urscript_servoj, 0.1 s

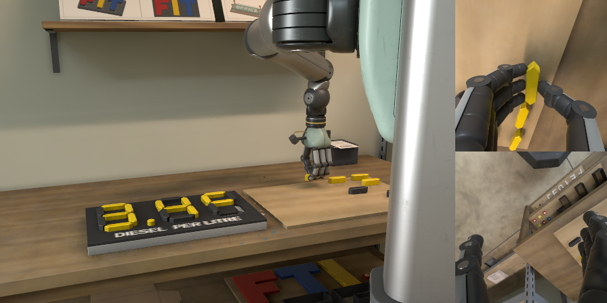R joints 129 36 -112 131 -71 25 94, 397 -145 276, 0 0 -100, 0 100 0, 126, tips 0 -75 145, 23 74 147, 0 74 147, -23 74 147. L joints 87 28 -109 62 -71 7 -12, 640 269 49, 0 0 -100, 73 69 0, 12, tips 0 16 145, 23 -13 147, 0 -13 146, -23 -13 147. Torso joints 779. Base. Camera -683 144 425, 93 28 -23, 29 -96 -1
servoj([2.2547, 0.6243, -1.9596, 2.2927, -1.2323, 0.4281, 1.6337]) # right
rq_move(0) # right
set_thumb([0.000, -0.075, 0.145]) # right
set_index([0.023, 0.074, 0.147]) # right
set_middle([0.000, 0.074, 0.147]) # right
set_ring([-0.023, 0.074, 0.147]) # right
servoj([1.5262, 0.4969, -1.9085, 1.0769, -1.2358, 0.1275, -0.2046]) # left
rq_move(231) # left
set_thumb([0.000, 0.016, 0.145]) # left
set_index([0.023, -0.013, 0.147]) # left
set_middle([0.000, -0.013, 0.146]) # left
set_ring([-0.023, -0.013, 0.147]) # left
set_torso([0.779])
set_base([0.000, 0.000, 0.0000])

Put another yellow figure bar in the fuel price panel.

servoj([2.2635, 0.6251, -1.9545, 2.2916, -1.2362, 0.4401, 1.6330]) # right
servoj([1.5750, 0.5822, -1.8984, 1.2229, -1.2682, 0.1095, -0.0082]) # left
rq_move(255) # left
set_thumb([0.000, 0.007, 0.141]) # left
set_index([0.023, -0.009, 0.145]) # left
set_middle([0.000, -0.009, 0.145]) # left
set_ring([-0.023, -0.009, 0.145]) # left
set_torso([0.775])
set_base([0.000, 0.000, -0.0001])
